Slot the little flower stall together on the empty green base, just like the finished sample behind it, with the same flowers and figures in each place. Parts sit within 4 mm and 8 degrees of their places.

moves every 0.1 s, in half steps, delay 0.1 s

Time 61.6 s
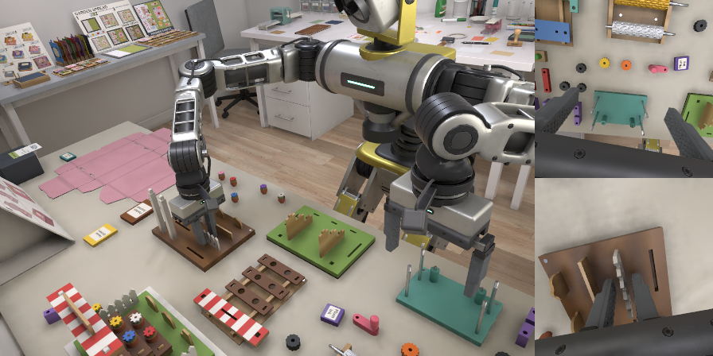C532 R449647423500600500431500428022e448577494 L544607350500600500437500578110e614570356

hold
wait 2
R500496500
R500476500
R502450498
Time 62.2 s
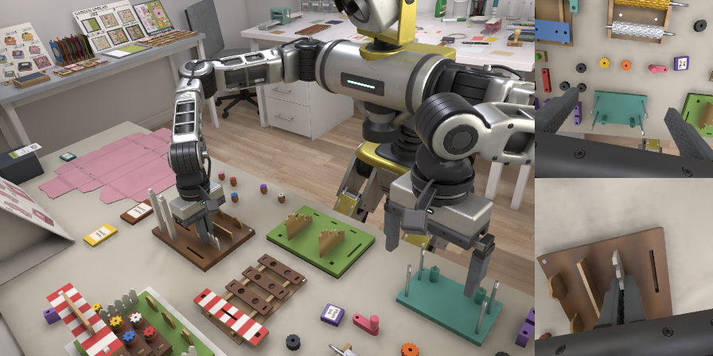C532 R449647423500600500431500428003e448577493 L544607350500600500437500578110e614570356

R514426497
R530416494
R547430490500494500500
R557454488500486500500
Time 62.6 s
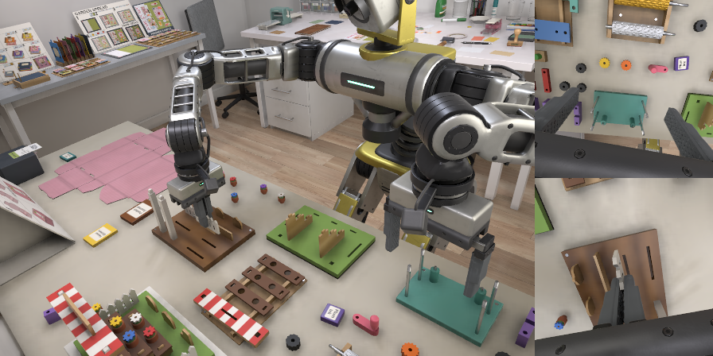C532 R452633422500600500430500428003e448570494 L544607350500600500437500578110e614570356

R555476490500464500500e509480481
R555488490500444500500
R573492484500436500500
R595492481500438500500
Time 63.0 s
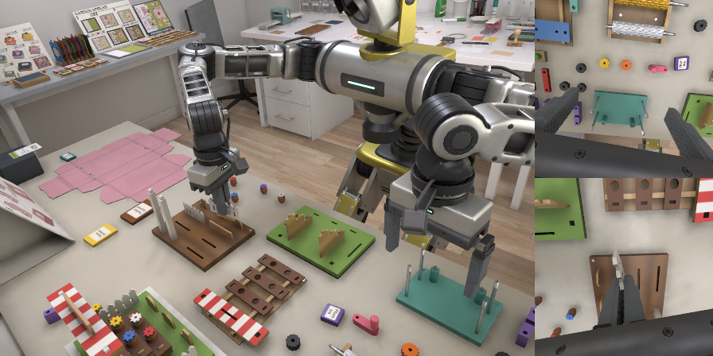C532 R464626420500600500451499413003e450566491 L544607350500600500437500578110e614570356

R605492478500440500500
R607492478500442498500
R607492478502440498500
R607494480500440500500
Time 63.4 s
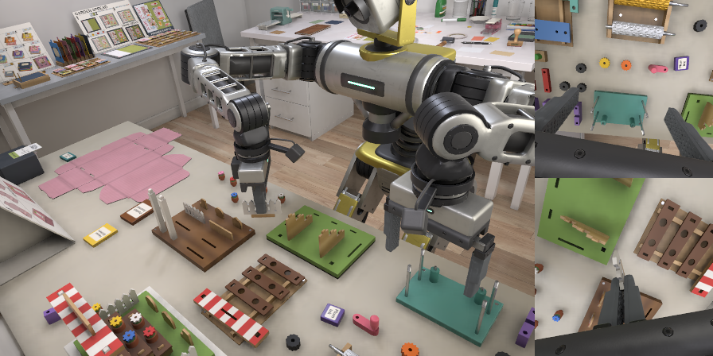C532 R486624415500600500495500400003e454565480 L544607350500600500437500578110e614570356

R607492480500442500500
R603492480500440500500
R587494481500438498500
R573500484500438498500
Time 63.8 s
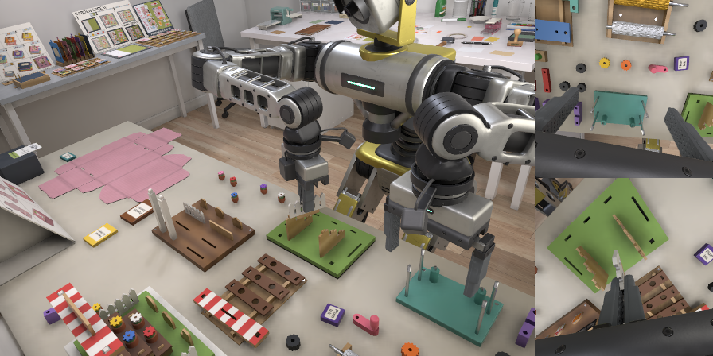C532 R509623411499600500540500408003e463564466 L544607350500600500437500578110e614570356

R571516484500452498500
R573536484500468500500
R555564490500484500500
R530584496e522534476
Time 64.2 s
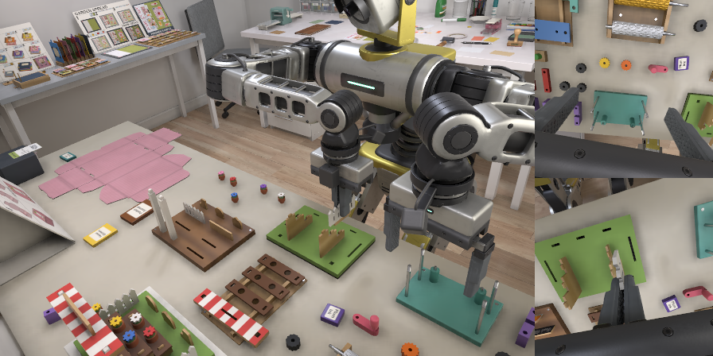C532 R525626408500600500570500429003e472567456 L544607350500600500437500578110e614570356

R512576497e509528489
R504556500498500500500e502528496
R500534500e498520500
R498518500
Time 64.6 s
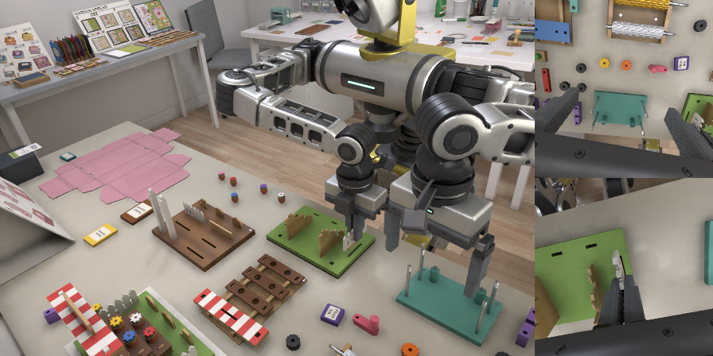C532 R530642407500600500572500431003e475574452 L545607350500600500437500578110e614570356

hold
hold
R500500500
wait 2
R500502500
R498504498
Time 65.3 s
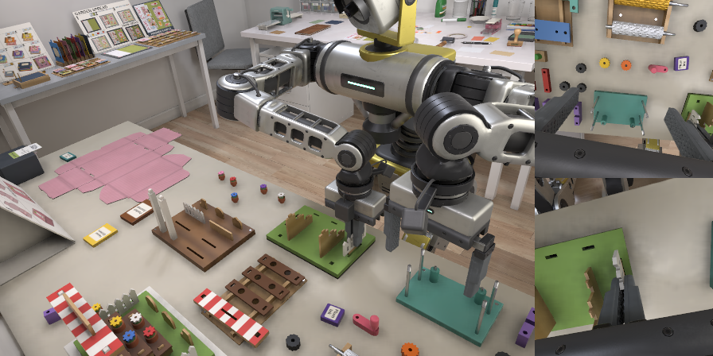C532 R529644407500600500572500431003e475575452 L544607350500600500437500578110e614570356

R498506498
R500508500
R500510500
R500510500
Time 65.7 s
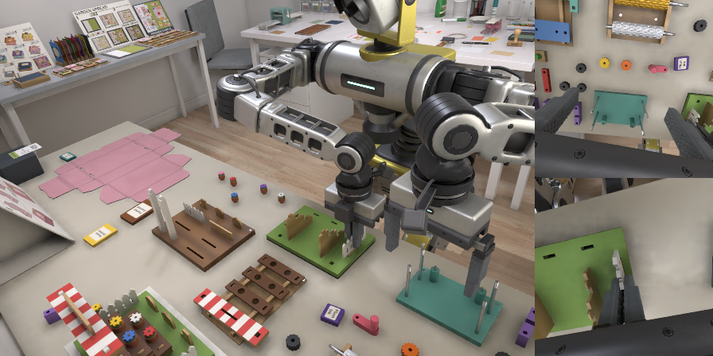C532 R529645407500600500572500431003e475576452 L544607350500600500437500578110e614570356

R500512500
R500510500
hold
R500502500
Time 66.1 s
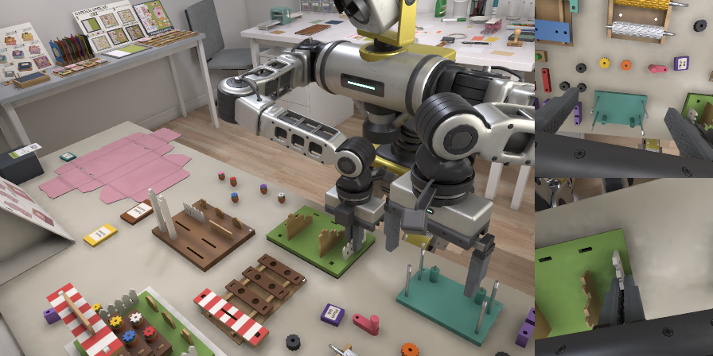C532 R529648407500600500572500431003e475577452 L544607350500600500437500578110e614570356

hold
hold
R500502500500500500514
R500502500500500500512
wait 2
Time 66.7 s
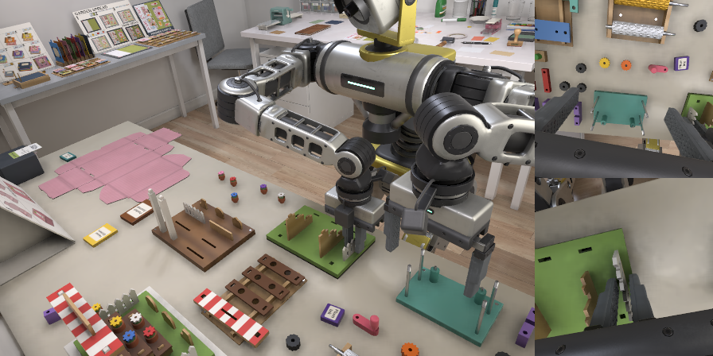C532 R529648407500600500572500431015e475577452 L544607350500600500437500578110e614570356

R500486500
R500464500
R496438502
R488416505
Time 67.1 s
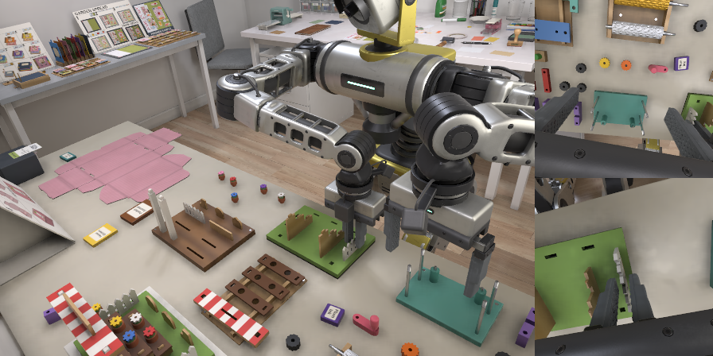C532 R529643407500600500572500431015e475575452 L544607350500600500437500578110e614570356

R471416512500502500500
R446436524500508500500
R432464531500522500506
R434488529502544500500
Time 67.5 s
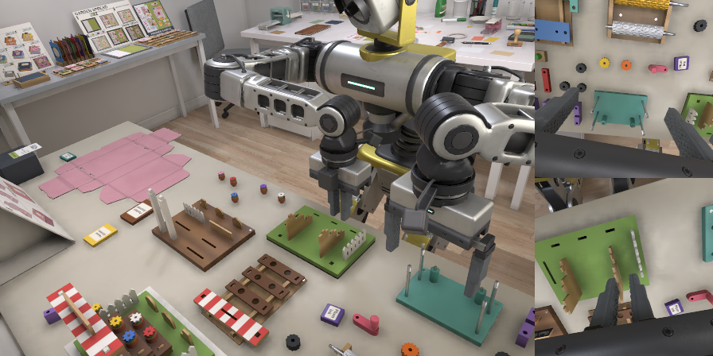C532 R521627410500600499568499427015e469567458 L545607350500600500437500578110e614570356

R432502531502554500500
R417508539500552500500
R405510544500550500500
R403510544502548500500
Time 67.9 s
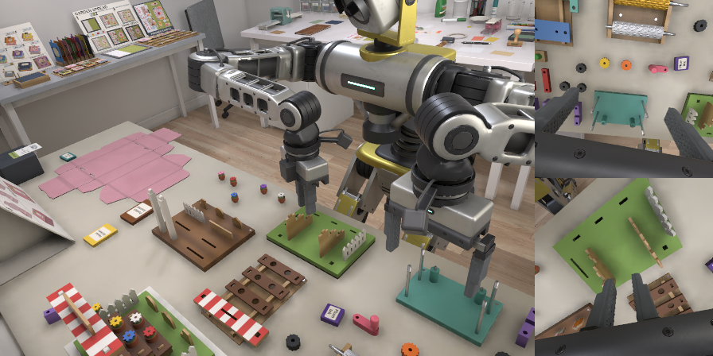C532 R504627418500600499537499407021e459566471 L545607350500600500437500578110e614570356

R403510544502548500500
R403510544500548502500e468500581
R403510544500548502500e474500580
R403510544500548500500e480504578
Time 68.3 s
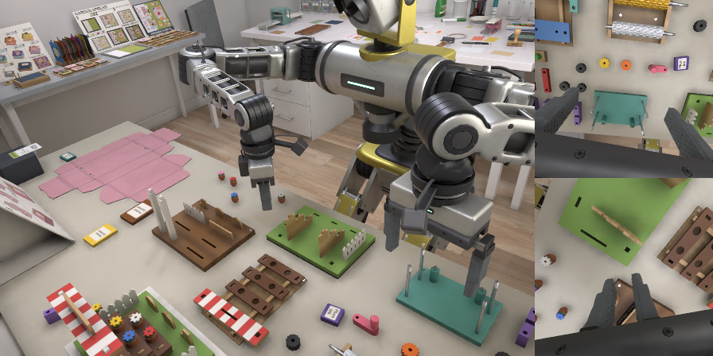C532 R483629428500600500501500400021e450567489 L544607350500600500437500578110e614570356

R403510544500548500500
R403510544500546500500
R403510544502546500500
R403510544502548502500
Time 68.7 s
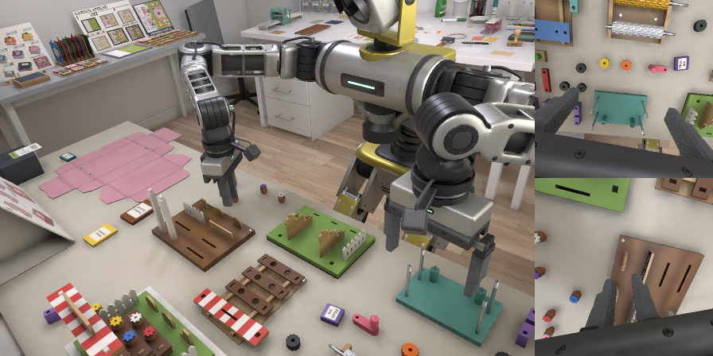C532 R461632437500600499465500406021e446569506 L545607350500600500437500578110e614570356

R405510544500550502500
R409512541500550500500
R426518534500538500500
R457530519500518500500
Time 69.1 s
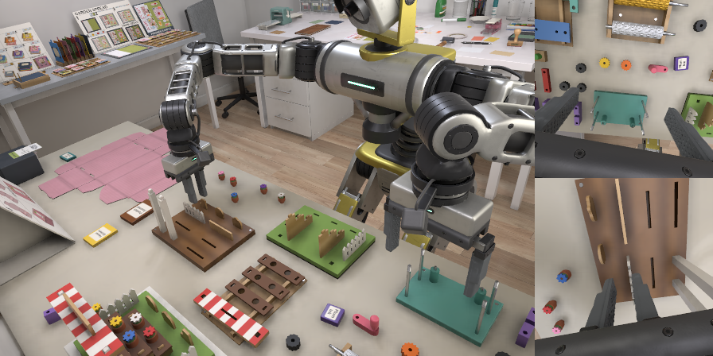C532 R441634446500600500434500425021e446571517 L544607350500600500437500578110e614570356

R483528507500504502500
R494516502
Re500496496
hold
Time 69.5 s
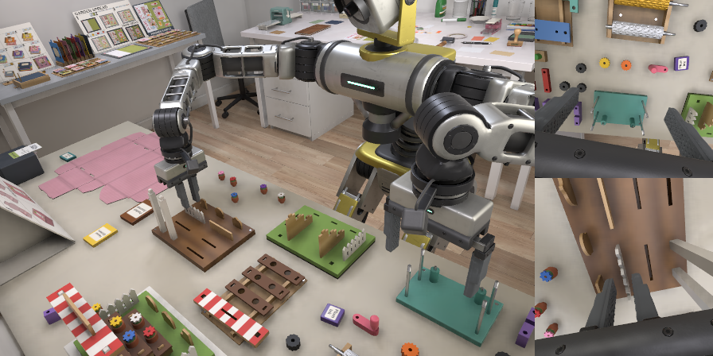C532 R437639448500600500430500428021e446573519 L544607350500600500437500578110e614570356

hold
hold
R500520500
R500540500
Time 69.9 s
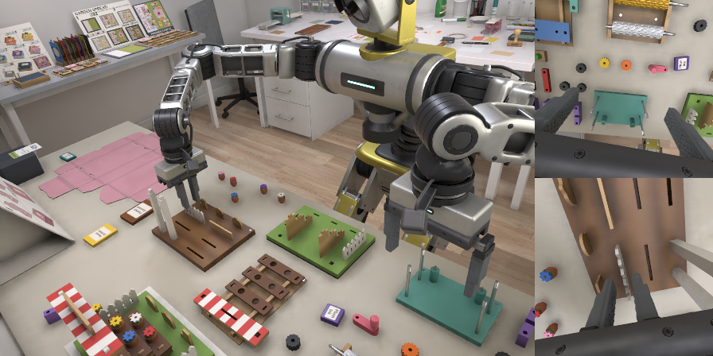C532 R437639448500600500431500428021e446573519 L544607350500600500437500578110e614570356

R500544500
R500534500
R500518500
R500506500500500500478
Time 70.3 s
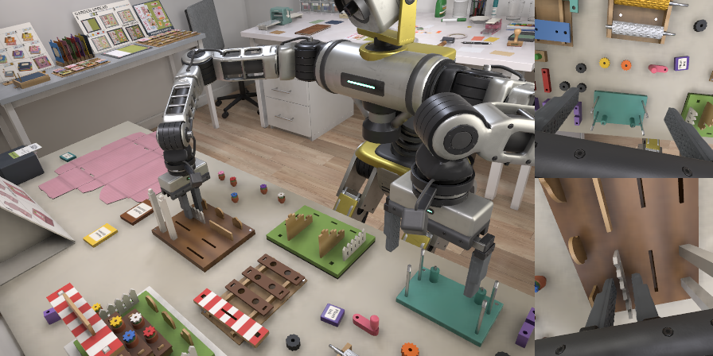C532 R437647448500600500431500428021e446576518 L544607350500600500437500578110e614570356

hold
hold
hold
R500496500
R500476500
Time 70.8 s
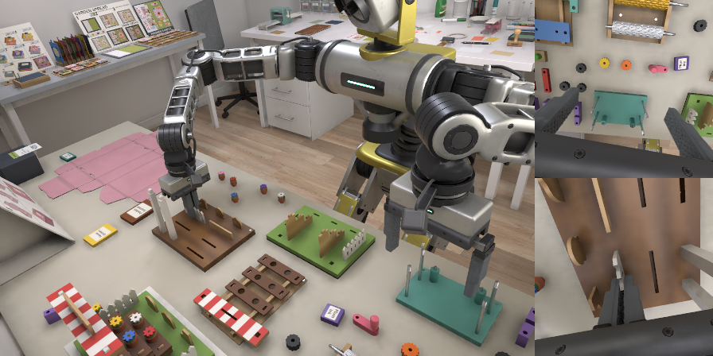C532 R437648448500600500431500428003e446577518 L544607350500600500437500578110e614570356

R506450500
R526432496
R546428492500498500500e504462498
R550450492500482500500e502474498
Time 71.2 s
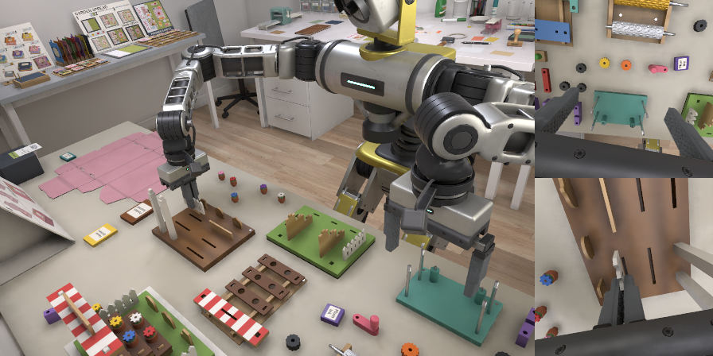C532 R440638448500600500431500428003e446573519 L544607350500600500437500578110e614570356

R546476492500464498500e501486492
R546494492500446498500e499498490
R551500490500434500500e499500488
R569500487500432500500
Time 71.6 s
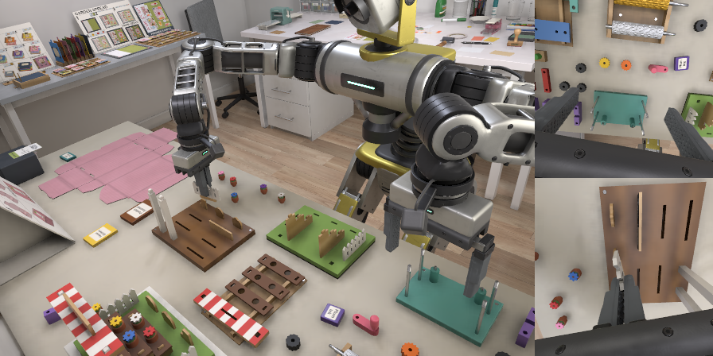C532 R450631446500600500451500413003e446569518 L544607350500600500437500578110e614570356

R587502483500430500500
R593502483500430500500
R593502483502430500500
R595502483500430498500
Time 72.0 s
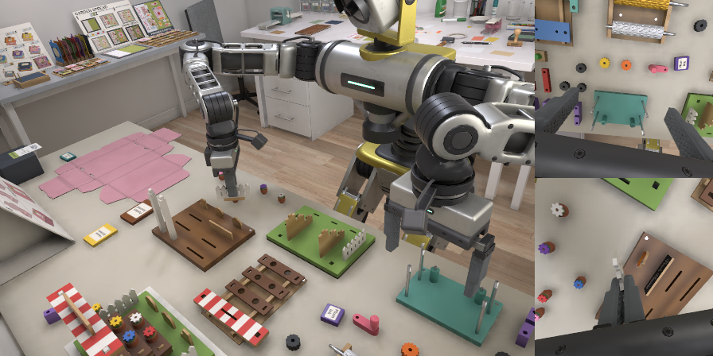C532 R468631443499600500502500400003e446569511 L545607350500600500437500578110e614570356

R591502483500430498500
R573502488500432500500e508492449
R555504490500434500500
R553522490500452500500
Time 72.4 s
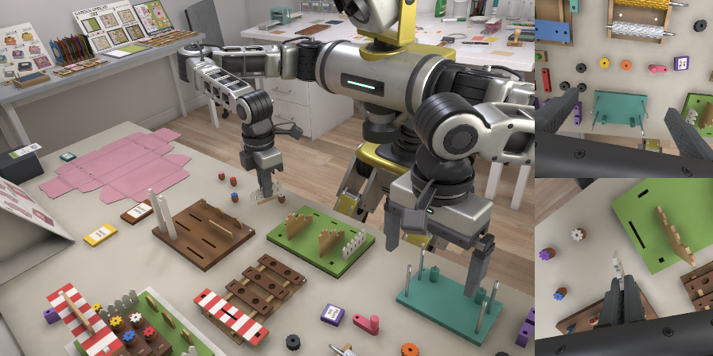C532 R486632440500600500552500415003e447568499 L544607350500600500437500578110e614570356

R557542490500474498500
R542550493500490498500
R518548497
R504534500500500500500
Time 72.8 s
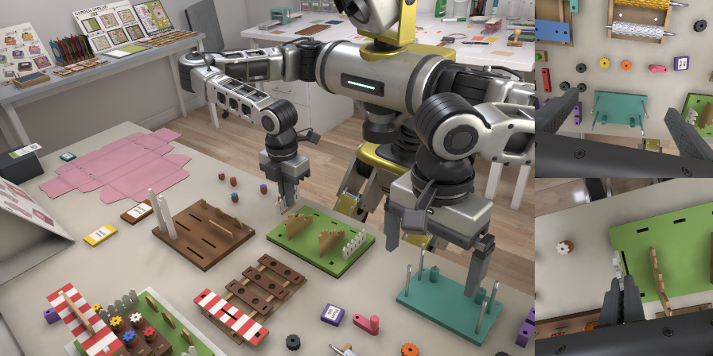C532 R497639438500600500572500430003e449572490 L545607350500600500437500578110e614570356

R500518500
R500506500
hold
hold
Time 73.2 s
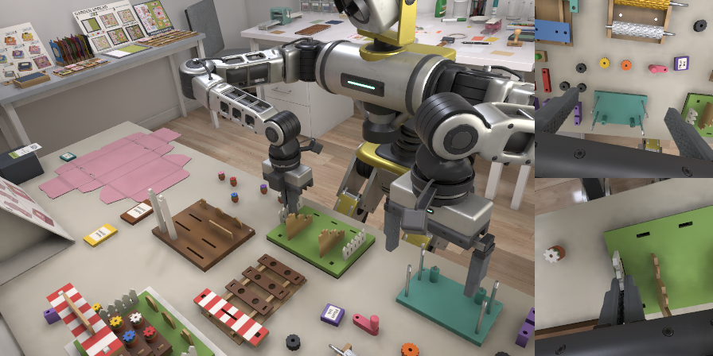C532 R498644437500600500572500430003e449575489 L544607350500600500437500578110e614570356

hold
R500504500
R500508500
R500512500
R500512500
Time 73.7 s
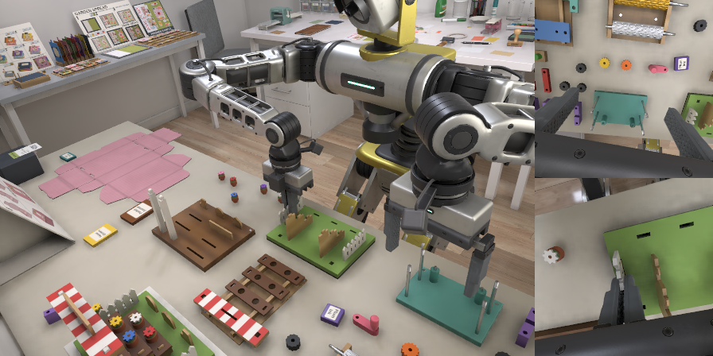C532 R498645438500600500572500430003e449575489 L544607350500600500437500578110e614570356

R500510500
R500508500
R500506500
hold
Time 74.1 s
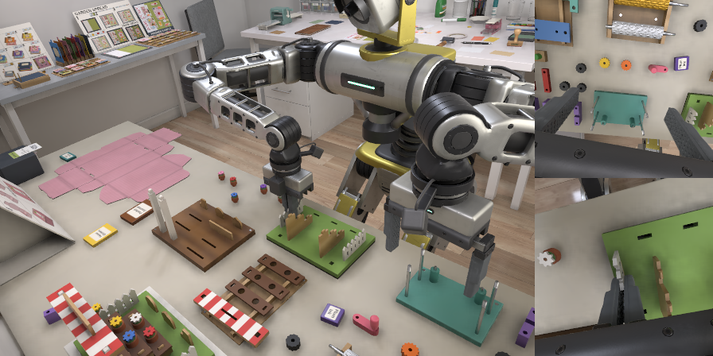C532 R498647438500600500572500430003e449577488 L544607350500600500437500578110e614570356

hold
R500502500500500500515
R500502500500500500512
hold
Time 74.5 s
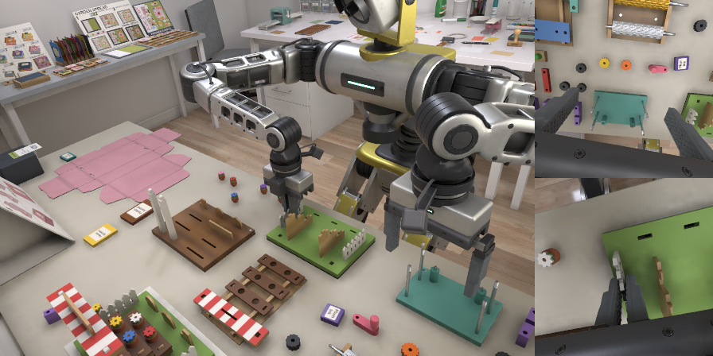C532 R498648438500600500571500430019e449577488 L544607350500600500437500578110e614570356

hold
R500486500
R500464500
R490440503
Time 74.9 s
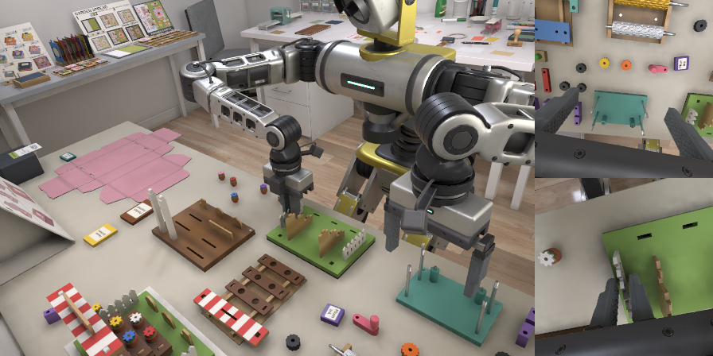C532 R498646438500600500571500430015e449576488 L544607350500600500437500578110e614570356

R477424508
R463430513500506500500
R453456518500516500500
R453482518500532500506e494482547
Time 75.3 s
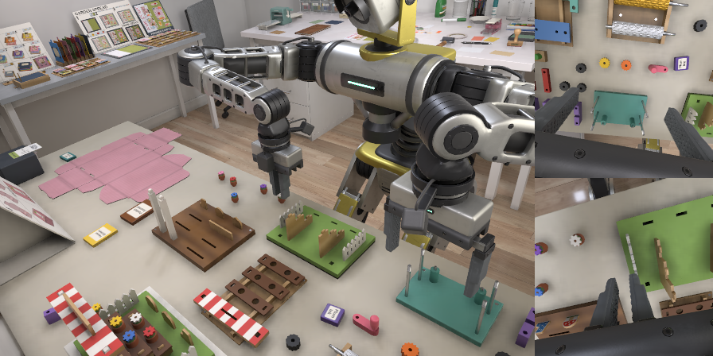C532 R492631440500600499569500428015e448569495 L545607350500600500437500578110e614570356

R461496513500550500500e495490537
R457502515500562500500
R441506521502566500500
R428510526502566500500
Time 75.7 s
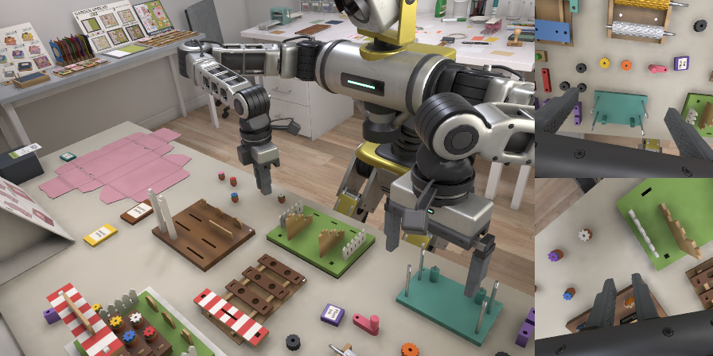C532 R482630443500600499536499407021e446567504 L545607350500600500437500578110e614570356

R422512528500566500500
R420512528500566500500
R418510528500566500500
R418510528500566502500
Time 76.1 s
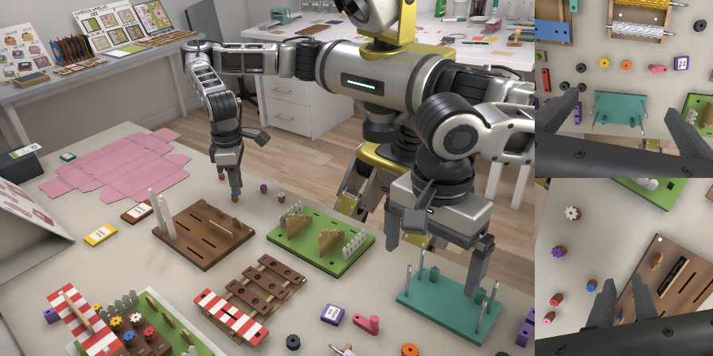C532 R465633449501600500487500401021e446570517 L544607350500600500437500578110e614570356

R420512530500566502500e505504544
R426512528500562500500e507498534
R436508523500560500500e506500524
R453516518500544500500
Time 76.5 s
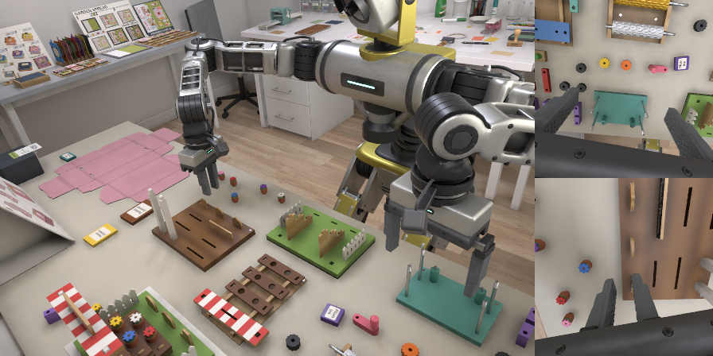C532 R448635455500600500442500419021e447571526 L545607350500600500437500578110e614570356

R471528510500520502500
R484528505
R494516500
R498504500
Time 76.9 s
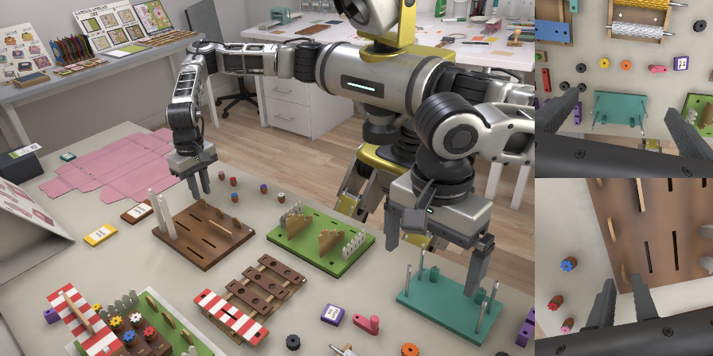C532 R442640457500600500430500428021e447573528 L544607350500600500437500578110e614570356

hold
hold
R500518500
R500536500
R500540500
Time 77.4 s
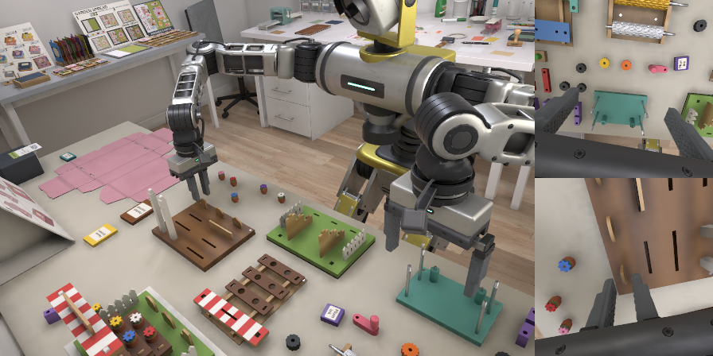C532 R442642457499600500430499428021e447574528 L545607350500600500437500578110e614570356

R500530500
R502516500
hold
hold
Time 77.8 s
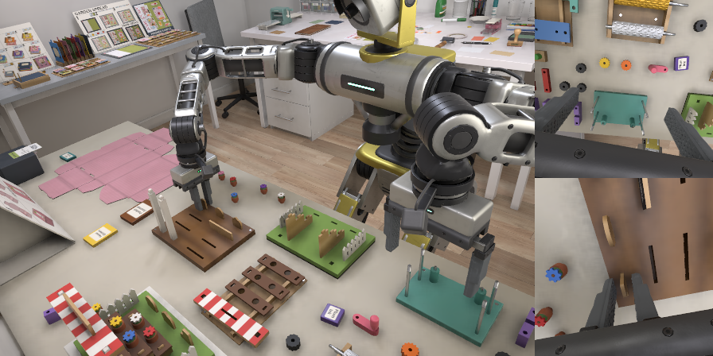C532 R442648457500600500430500428021e447576527 L544607350500600500437500578110e614570356

R500500500500500500478
hold
hold
hold
